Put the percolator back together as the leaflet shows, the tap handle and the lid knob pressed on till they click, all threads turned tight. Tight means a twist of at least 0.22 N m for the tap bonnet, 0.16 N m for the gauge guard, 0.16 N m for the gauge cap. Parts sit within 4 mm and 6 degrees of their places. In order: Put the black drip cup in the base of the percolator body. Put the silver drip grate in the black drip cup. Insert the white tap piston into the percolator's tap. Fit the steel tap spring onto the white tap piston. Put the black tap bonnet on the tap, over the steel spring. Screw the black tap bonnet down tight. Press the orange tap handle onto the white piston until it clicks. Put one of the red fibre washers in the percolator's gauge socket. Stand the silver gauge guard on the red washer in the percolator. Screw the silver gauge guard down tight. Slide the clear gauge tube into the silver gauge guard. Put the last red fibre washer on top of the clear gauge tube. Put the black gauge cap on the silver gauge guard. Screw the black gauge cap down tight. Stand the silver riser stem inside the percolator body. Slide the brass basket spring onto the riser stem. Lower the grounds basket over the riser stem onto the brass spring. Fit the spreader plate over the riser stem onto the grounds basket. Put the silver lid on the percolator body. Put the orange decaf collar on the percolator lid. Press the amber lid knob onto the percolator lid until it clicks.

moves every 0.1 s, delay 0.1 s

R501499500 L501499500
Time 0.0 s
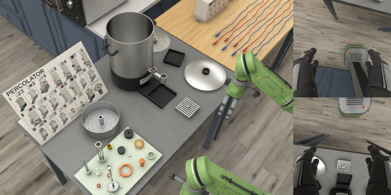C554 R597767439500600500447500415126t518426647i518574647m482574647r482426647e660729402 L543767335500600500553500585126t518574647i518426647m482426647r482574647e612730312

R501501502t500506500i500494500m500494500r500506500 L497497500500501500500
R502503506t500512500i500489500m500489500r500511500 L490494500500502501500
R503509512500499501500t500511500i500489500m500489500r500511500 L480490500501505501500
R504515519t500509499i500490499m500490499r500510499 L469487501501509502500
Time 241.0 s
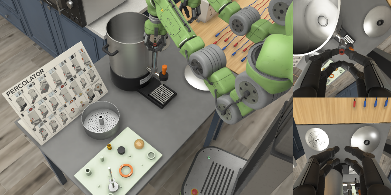C554 R559746555500600500574500433012t519486646i518514647m482514647r482486646e607703497 L515730488500600500600500497010t519512646i518486645m482493646r482504646e557687425

L501502498
hold
hold
Lt500494498i500507498m500508497r500492497
Lt500501500i500501500m500501500r500499500
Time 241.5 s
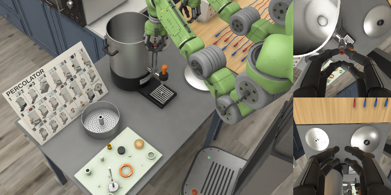C554 R559746555500600500574500433012t519486646i518514647m482514647r482486646e607703497 L516731488500600500600500497010t519512646i518486645m482493646r482504646e557687425

Li500499500m500499500r500501500
Lt500502500i500499500m500499500r500501500
Li500498499m500498499r500502499
Lt500502499i500497499m500498499r500503499
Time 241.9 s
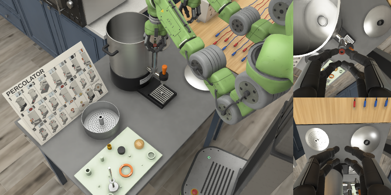C554 R559746555500600500574500433012t519486646i518514647m482514647r482486646e607703497 L516731488500600500600500497014t519514647i518484646m482492647r482506646e557687425

Lt500503500i500496500m500496500r500504500
Lm500493500r500508500
Li500499501m500493501r500508501
Li500501501r500507501
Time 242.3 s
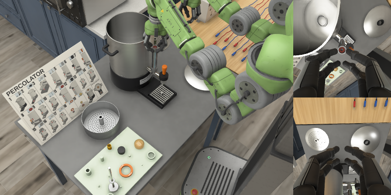C554 R559746555500600500574500433012t519486646i518514647m482514647r482486646e607703497 L516731488500600500600500497020t519517646i518481646m482488646r482510646e557687425

Li500502500
Li500502500
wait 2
L501494497
L500491495500501499500t500503500i500497500m500497500r500503500
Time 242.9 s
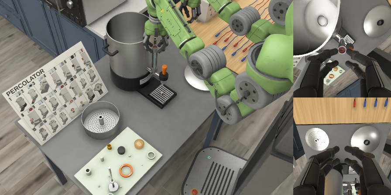C554 R559746555500600500574500433012t519486646i518514647m482514647r482486646e607703497 L516731488500600500600500497019t519517647i518482646m482483647r482517647e557687425

L496496488499504499500t500509500i500492500m500491500r500509500
L492507481499507500500t500512500i500488500m500488500r500512500
L488518471499511500500m500490500
L485525464499515500500
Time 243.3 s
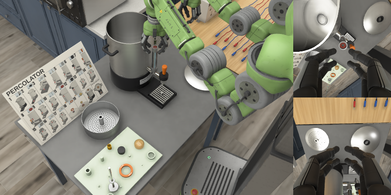C554 R559746555500600500574500433012t519486646i518514647m482514647r482486646e607703497 L514730484500600499600499492034t519526647i518476646m482476647r482524647e557687423

L483528460499518500500
L482528461499519501500
L483526464499520501500
L485524468499520500500
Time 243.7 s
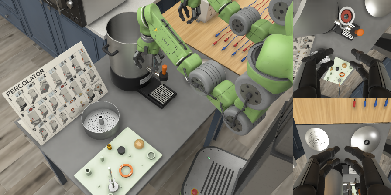C554 R559746555500600500574500433012t519486646i518514647m482514647r482486646e607703498 L507741469500600498595500469044t519530647i518470646m482470647r482530647e557697414

L486523470499520500500
L486522472499520501500
L487520474499519501500
L487519475499519501500
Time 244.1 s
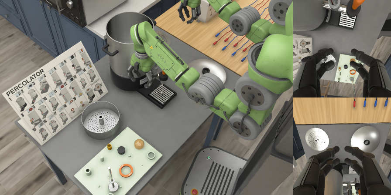C554 R559746555500600500574500433012t519486646i518514647m482514647r482486646e607703498 L501751457499600498582500443044t519530647i518470646m482470647r482530647e557706408

L487518475499520501500
L487519476499520500500
L488519477500520500500
L488519477500520501500
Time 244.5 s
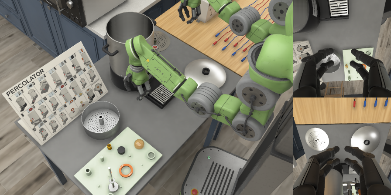C554 R559746555500600500574500433012t519486646i518514647m482514647r482486646e607703498 L495759447498600497563499423044t519530647i518470646m482470647r482530647e557713404

L488519476500520501500
L488519476500520500500
L488520476500520500500
L487521476500520500500
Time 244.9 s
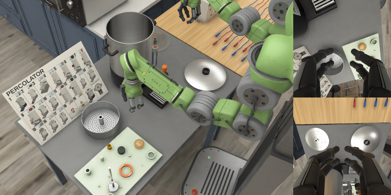C554 R559746555500600500574500433012t519486646i518514647m482514647r482486646e607703498 L490767438497600498539499408044t519530647i518470646m482470647r482530647e556720400

L487521474500520500500
L487521473500520500500
L486523470500520500500
L485525467500520499500
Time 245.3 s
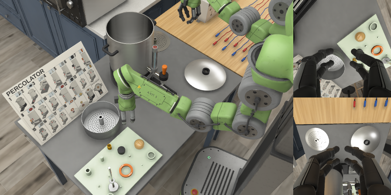C554 R559746555500600500574500433012t519486646i518514647m482514647r482486646e607703498 L484776428498600499511499401044t519530647i518470646m482470647r482530647e555725396

L484527464500519499500
L484530461500519499500
L486531464500516500500
L488531469500513500500
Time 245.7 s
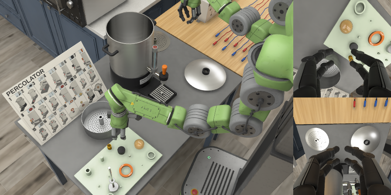C554 R559746555500600500574500433012t519486646i518514647m482514647r482486646e607703498 L478787414500600500484500401044t519530647i518470646m482470647r482530647e552729392

L493526480499508501500
L497519489499504501500
L500510496
L500503499
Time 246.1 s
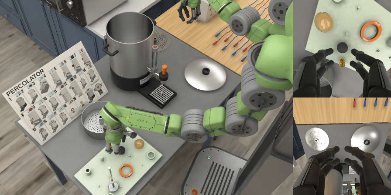C554 R559746555500600500574500433012t519486646i518514647m482514647r482486646e607703498 L474798405500600499471500404044t519530647i518470646m482470647r482530647e550731389

hold
hold
hold
hold
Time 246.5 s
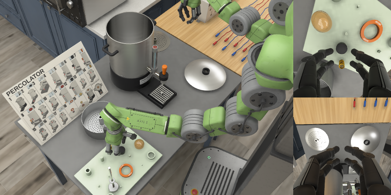C554 R559746555500600500574500433012t519486646i518514647m482514647r482486646e607703498 L474799404500600499471499404044t519530647i518470646m482470647r482530647e550731389

L501499501
hold
hold
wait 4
L501506500501500500500
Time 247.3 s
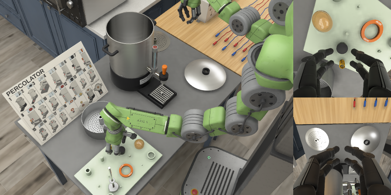C554 R559746555500600500574500433012t519486646i518514647m482514647r482486646e607703498 L474799405500600499471499404044t519530647i518470646m482470647r482530647e550731389

L500513500
L500515499
L501512499
L501507499
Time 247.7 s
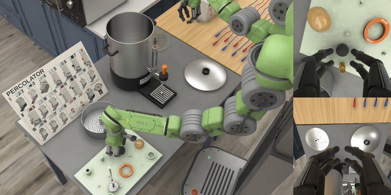C554 R559746555500600500574500433012t519486646i518514647m482514647r482486646e607703498 L474804405500600500471500404044t519530647i518470646m482470647r482530647e549732389

hold
hold
hold
Lt500495500i500505500m500505500r500495500
hold
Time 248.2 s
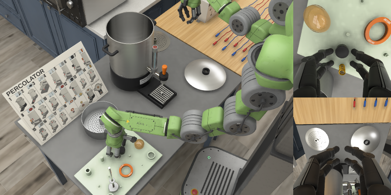C554 R559746555500600500574500433012t519486646i518514647m482514647r482486646e607703498 L474805405500600500471500404044t519530647i518470646m482470647r482530647e549732389

Lt500495500m500505500r500495500
Lt500495500i500504500m500505500r500495500
Lt500495500i500504500m500505500r500495500
Lt500495500i500504500m500505500r500495500
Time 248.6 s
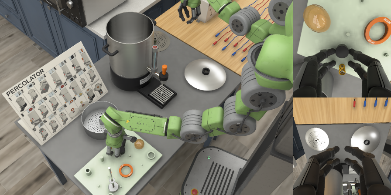C554 R559746555500600500574500433012t519486646i518514647m482514647r482486646e607703498 L474806405500600500471500404032t519523647i518475646m482477647r482523647e549732389

Lt500501500i500499500m500505500r500495500
Lm500505500r500495500
Lm500505500r500495500
Lm500506500r500495500
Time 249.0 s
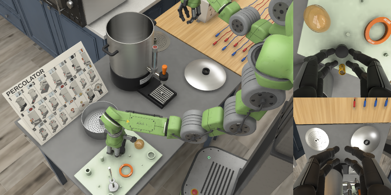C554 R559746555500600500574500433012t519486646i518514647m482514647r482486646e607703498 L474805405500600500471500404033t519524647i518474647m482482647r482517647e549732389

Lm500506500r500495500
Lm500506500r500495500
Lm500506500r500495500
Lm500506500r500494500
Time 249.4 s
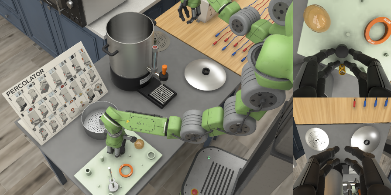C554 R559746555500600500574500433012t519486646i518514647m482514647r482486646e607703498 L474805405500600500471500404034t519524647i518474647m482489647r482512647e549732389

Lm500506500r500494500
Lt500498499i500501499m500502499r500498499
Lt500491498i500511497m500510495r500490495
Lt500485495i500521494m500519490r500482490
Lt500482493i500526490m500524486r500477486
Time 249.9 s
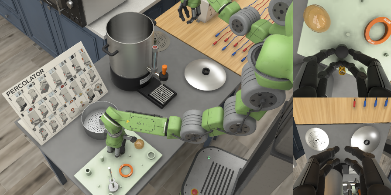C554 R559746555500600500574500433012t519486646i518514647m482514647r482486646e607703498 L474806405500600500471500404031t519522646i518475646m482494646r482507646e549732389

Li500525491
hold
Lr500478488
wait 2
L501489500
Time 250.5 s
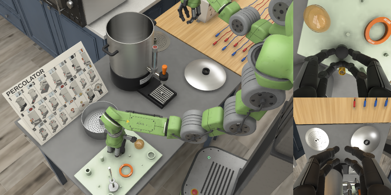C554 R559746555500600500574500433012t519486646i518514647m482514647r482486646e607703498 L474806405500600500471500404028t519521646i518477646m482496646r482506645e549732389

L501478502
L504467509500495500500
L509461517500490500500
L512457527500483500500
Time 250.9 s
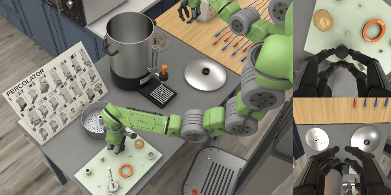C554 R559746555500600500574500433012t519486646i518514647m482514647r482486646e607703498 L474798406500600500473500404028t519521646i518477646m482496646r482506645e550731389

L515457533500477499500
L517458538501472499500
L518460539501468499500
L518462538500465499500
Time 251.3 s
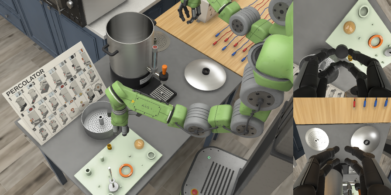C554 R559746555500600500574500433012t519486646i518514647m482514647r482486646e607703498 L480781419499600500503500400028t519521646i518477646m482496646r482506645e553726393

L518463535500463499500
L518465533501463499500
L518467531501463499500
L519468530501463499500
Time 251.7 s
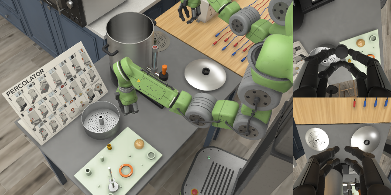C554 R559746555500600500574500433012t519486646i518514647m482514647r482486646e607703498 L487766434499600500551501414028t519521646i518477646m482496646r482506645e555718398

L518467529500462499500
L518467530500462499500
L518467530500463499500e500475514
L520467531501463500500
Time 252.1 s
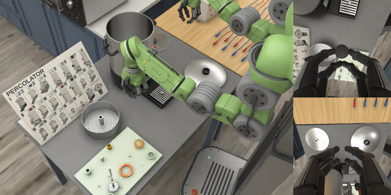C554 R559746555500600500574500433012t519486646i518514647m482514647r482486646e607703498 L494753446499600499587500451028t519521646i518477646m482496646r482506645e556707403

L520467531501463500500e500480516
L521468532501463499500
L521468535500462499500e498479521
L523470538500462500500
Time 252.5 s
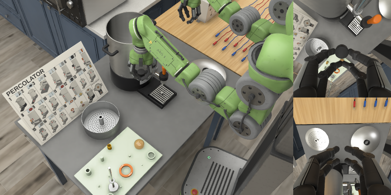C554 R559746555500600500574500433012t519486646i518514647m482514647r482486646e607703497 L502740460499600500600501501028t519521646i518477646m482496646r482506645e557697409

L524473541500463500500e500479526
Re499501501 L526478542501465500500e501481526
L526483542501468500500
L523491536501474500500e503488523
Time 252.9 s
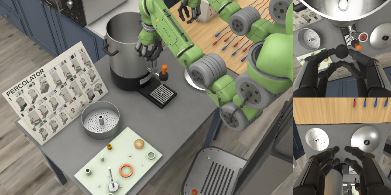C554 R559746555500600500574500433012t519486646i518514647m482514647r482486646e607703497 L511729477500600499586501551028t519520646i518477646m482496646r482506645e557689419

L518497527501481500500
L512504515501489500500
L506506506501495500500
L502506500
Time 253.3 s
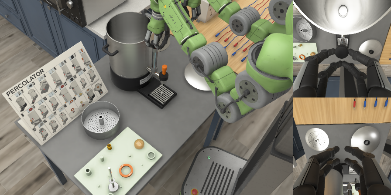C554 R559746555500600500574500433012t519486646i518514647m482514647r482486646e607703497 L519727489500600499568501573028t519520646i518477646m482496646r482506645e558685426

hold
hold
hold
hold
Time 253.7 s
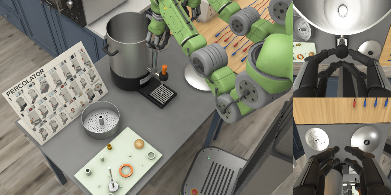C554 R559746555500600500574500433012t519486646i518514647m482514647r482486646e607703498 L519729490500600500567500574028t519520646i518477646m482496646r482506645e558686426

hold
hold
L500499497
hold
hold
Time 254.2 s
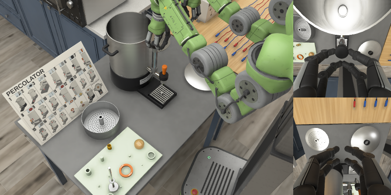C554 R559746555500600500574500433012t519486646i518514647m482514647r482486646e607703498 L519729489500600500568500574028t519520646i518477646m482496646r482506645e558686426

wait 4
L501500498500499500500
L501501498
L501502499
L501502499
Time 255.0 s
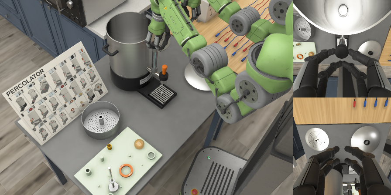C554 R559746555500600500574500433012t519486646i518514647m482514647r482486646e607703498 L519729489500600499567500574028t519520646i518477646m482496646r482506645e558686426

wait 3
L501500498
hold
L500500498501504500500
L499500497501511500500
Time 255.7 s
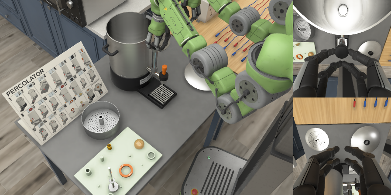C554 R559746555500600500574500433012t519486646i518514647m482514647r482486646e607703498 L519730490500600499567500574028t519520646i518477646m482496646r482506645e559686426

L499501496500516500500
L499500496500518500500
L499501497500519500500
L498501497500519500500
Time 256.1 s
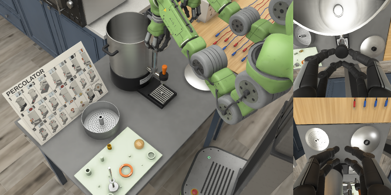C554 R559746555500600500574500433012t519486646i518514647m482514647r482486646e607703498 L518730489500600500580500560028t519520646i518477646m482496646r482506645e558688425

L498501497500519500500
L498500497500519500500
L498500497500519500500
L498500497500519500500
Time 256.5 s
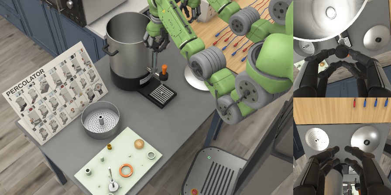C554 R559746555500600500574500433012t519486646i518514647m482514647r482486646e607703498 L517731488500600500593500536028t519520646i518477646m482496646r482506645e558690426

L498500497501519500500
L498501498501519500500
L498501498500519500500
L498502498500519500500
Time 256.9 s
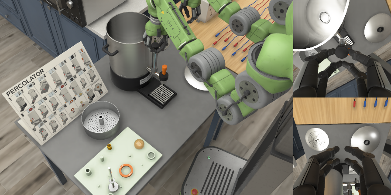C554 R559746555500600500574500433012t519486646i518514647m482514647r482486646e607703498 L516731488500600500600500510028t519520646i518477646m482496646r482506645e557691426

L499502498500515500500
hold
hold
hold
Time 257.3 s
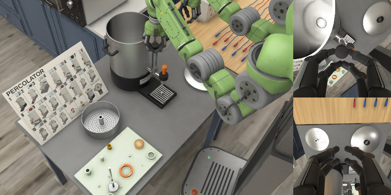C554 R559746555500600500574500433012t519486646i518514647m482514647r482486646e607703498 L515731488500600501599500489028t519520646i518477646m482496646r482506645e556692426

L501501498
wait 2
Lt500488496i500519493m500517491r500483491
Lt500496499i500507499m500506498r500494498
Lt500501500i500499500m500499500r500501500
Lt500501500i500499500m500499500r500501500
Lt500502500i500499500m500499500r500501500
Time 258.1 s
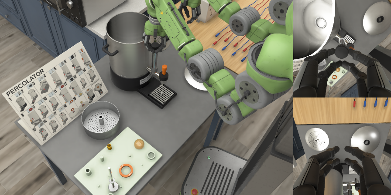C554 R559746555500600500574500433012t519486646i518514647m482514647r482486646e607703498 L515731488500600501599500489031t519522646i518475646m482494646r482507646e556692426

L501501498500496500500t500502500i500498500m500498500r500502500
L503500498500481500500t500506500i500495500m500493500r500507500
L506499498500465500500t500507500i500492500m500486500r500515500
L507498499500456500500t500504500i500495500m500482500r500516500
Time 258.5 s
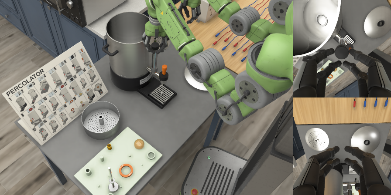C554 R559746555500600500574500433012t519486646i518514647m482514647r482486646e607703498 L516732488500600500600500506039t519526646i518471646m482490646r482512646e557692426

L507498500500454500500t500500501i500499500
L506499502500454500500t500497500i500503500e502493501
L505499502500458500500t500498500i500502500m500503500r500497500e501497502
L503499501500472500500t500495500i500507500
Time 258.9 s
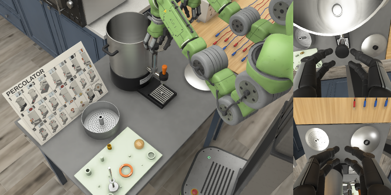C554 R559746555500600500574500433012t519486646i518514647m482514647r482486646e607703498 L519732489500600500576500565042t519527647i518469646m482474646r482525646e559687425

Li500510500
Lt500495500i500504500
L500499498501505500500t499500500i500504500
L498499496500525500500t500496499i500505499m500505499r500495499
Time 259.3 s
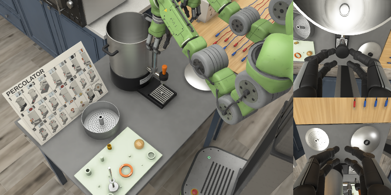C554 R559746555500600500574500433012t519486646i518514647m482514647r482486646e607703498 L519732489500600500564500577032t519524647i518476646m482479646r482521646e559687425

L495500493500548500500t500489496i500515495m500515495r500486495
L492500494500561500500t500483493i500523491m500523490r500478491
L491500496500560500500t500487495i500518493m500514494r500486494
L494499497500539500500t500496499i500506499m500495502r500504502
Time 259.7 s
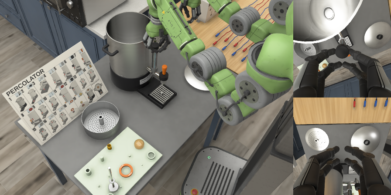C554 R559746555500600500574500433012t519486646i518514647m482514647r482486646e607703498 L517732488500600500598500521028t519522646i518478646m482494641r482507641e558689425

L499499498500511500500t500502501i500498501m500487505r500512505
L505499499500477500500t500502500m500487504r500512504
L508499500500452500500t500502500i500497500m500490502r500510502
L509499501500439500500t500503500i500497500m500494501r500506501e505493499
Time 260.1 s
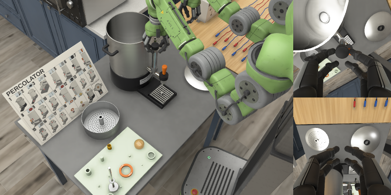C554 R559746555500600500574500433012t519486646i518514647m482514647r482486646e607703498 L516732488500600500598500520033t519524647i518475647m482483645r482517645e557690425

L509499503500440500500t500497500i500503500m500498501r500502501e503497501
L506500502500462500500t500496499i500506499m500504500r500496500e502498502
L502499501500485500500t500489497i500516496m500514496r500486496e500498501
Lt500484494i500523491m500522491r500478491
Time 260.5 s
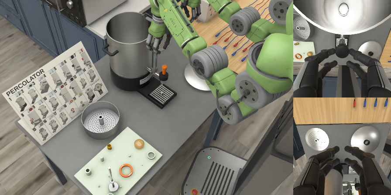C554 R559746555500600500574500433012t519486646i518514647m482514647r482486646e607703498 L519732489500600500564500577031t519523646i518477647m482482646r482518646e559687425

L500499498501504500500t500484494i500524490m500520491r500480491
L497499495501525500500t500484494i500524491m500512495r500488495
L494499494500548500500t500487496i500520494m500505499r500495499
L492499494500561501500t500489497i500516495m500502500r500498500
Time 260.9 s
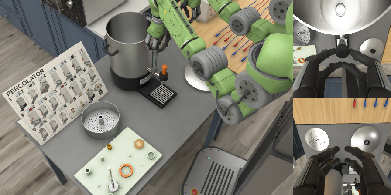C554 R559746555500600500574500433012t519486646i518514647m482514647r482486646e607703498 L518732488500600500579500561028t519522646i518478646m482494641r482506641e559688425

L492499496500559501500t500492498i500511497m500501500r500499500
L495499498500538500500t500497499i500504499
L499499499500512500500t500500499i500500499m500500499r500500499
L504499499500478500500t500501499i500499499m500499499r500501499
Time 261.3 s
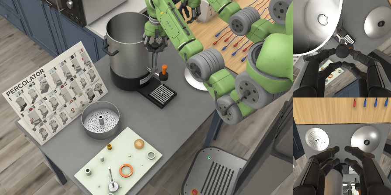C554 R559746555500600500574500433012t519486646i518514647m482514647r482486646e607703498 L515732488500600500600500499030t519523646i518477647m482493642r482507642e557691426

L508499500500452500500t500501499i500499499m500499499r500502499
L510499502501439500500t500502500i500498500m500498500r500502500e505491500
Re499501501 L509499503500441500500t500499500i500503500m500494504r500506504e504494501
L506500502500461500500t500492498i500513497m500500501r500500501
